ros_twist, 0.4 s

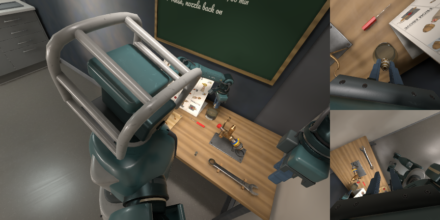R 358 -160 505, 1 0 -100, -80 -60 0, 28. L 560 422 121, -1 0 -100, 13 99 0, 23. Base. Camera 53 -253 850, 15 66 -73, 99 -15 7

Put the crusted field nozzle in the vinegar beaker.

right_twist: {linear: {x: 0.000, y: 0.000, z: 0.000}, angular: {x: 0.00, y: 0.00, z: 0.00}}
right_gripper: {position: 0.028}
left_twist: {linear: {x: -0.031, y: 0.005, z: -0.096}, angular: {x: -0.02, y: -0.01, z: 0.02}}
left_gripper: {position: 0.000}
cmd_vel: {linear: {x: 0.000, y: 0.000}, angular: {z: 0.000}}
